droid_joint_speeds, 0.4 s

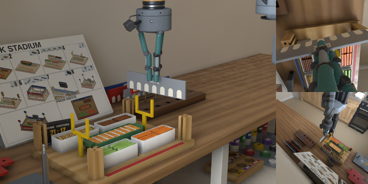R joints -21 -20 32 116 -11 38 86, 461 269 178, 0 -2 -100, -81 -58 1, 11. Torso joints 911. Base. Camera -335 1132 456, 68 -68 -27, -71 -71 0

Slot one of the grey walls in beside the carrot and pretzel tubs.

[-0.06, -0.05, 0.15, 0.06, 0.05, -0.24, 0.40, 0.93, 0.002, 0.000, 0.000, 0.000]
